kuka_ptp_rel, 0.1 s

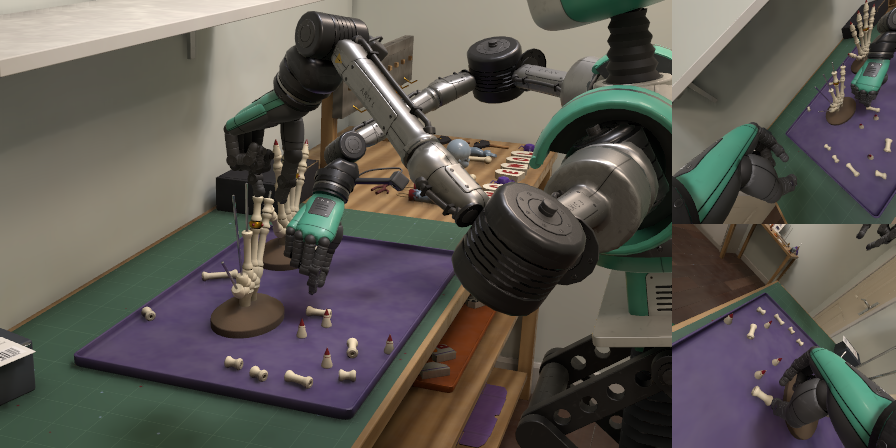R joints 107 35 -114 94 126 -36 -57, 510 -6 63, 10 7 -99, -3 100 7, 10, tips 15 29 124, 15 64 125, 6 43 74, -10 40 66, -21 39 60. L joints 71 82 -31 120 91 -82 18, 460 300 304, 0 0 -100, -94 33 0, 10, tips 15 -29 125, 15 -65 126, 6 -43 74, -10 -41 66, -22 -39 60. Torso joints 195. Base. Camera -6 1385 644, 31 -90 -31, -94 -34 3

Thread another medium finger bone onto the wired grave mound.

R: PTP_REL {A1 -0.44, A2 -0.95, A3 -0.02, A4 -1.30, A5 0.22, A6 -0.99, A7 0.33}
R: GRIP(9.9)
L: PTP_REL {A1 0.03, A2 -0.04, A3 0.01, A4 0.03, A5 -0.03, A6 -0.05, A7 0.05}
L: GRIP(10.6)
